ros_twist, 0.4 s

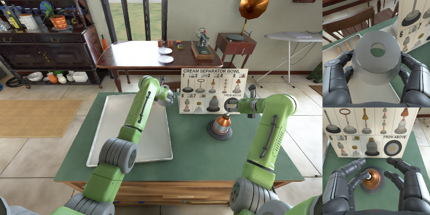R 598 -389 204, 71 2 -71, 2 -100 0, 48, tips 19 -32 146, 18 32 147, -18 27 145, -18 -26 145. L 737 -24 147, 57 -30 -76, -47 -88 -1, 90, tips 18 55 147, 18 -52 147, -18 -52 147, -18 53 147. Base. Camera 115 -1 691, 70 0 -72, 0 -100 0

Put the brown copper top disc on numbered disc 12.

right_twist: {linear: {x: 0.036, y: -0.195, z: -0.050}, angular: {x: -0.01, y: -0.01, z: -0.32}}
right_gripper: {position: 0.048}
right_thumb: {thumb_x: 0.000, thumb_y: 0.000, thumb_z: 0.000}
right_index: {index_x: 0.000, index_y: 0.000, index_z: 0.000}
right_middle: {middle_x: 0.000, middle_y: 0.003, middle_z: 0.002}
right_ring: {ring_x: 0.000, ring_y: -0.007, ring_z: 0.002}
left_twist: {linear: {x: -0.098, y: -0.215, z: 0.056}, angular: {x: -0.01, y: 0.00, z: -0.22}}
left_gripper: {position: 0.075}
left_thumb: {thumb_x: 0.000, thumb_y: 0.000, thumb_z: 0.000}
left_index: {index_x: 0.000, index_y: 0.000, index_z: 0.000}
left_middle: {middle_x: 0.000, middle_y: 0.000, middle_z: 0.000}
left_ring: {ring_x: 0.000, ring_y: 0.000, ring_z: 0.000}
cmd_vel: {linear: {x: 0.000, y: 0.000}, angular: {z: 0.000}}
